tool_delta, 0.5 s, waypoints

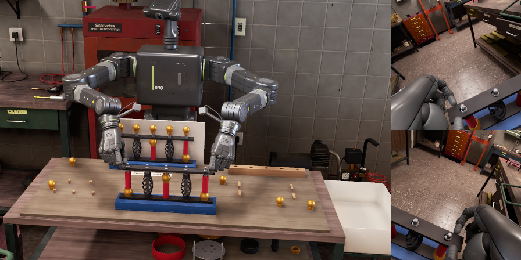R -222 722 1533, 31 95 -6, -9 -3 -100, 11, tips 19 28 107, 21 64 110, 6 45 63, -10 43 56, -22 42 51. L 66 721 1510, -29 96 -1, 7 3 100, 12, tips 17 -27 108, 18 -62 110, 6 -45 63, -10 -43 56, -22 -42 51. Base. Camera 1755, 1 35 94, 100 -3 0

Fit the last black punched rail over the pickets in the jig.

R497499513500500499489t499512494i499485491m500500500r500500500l501499501 L497501512500500500488t499489492i503515491m500500500r500500500l500500501 B500500500
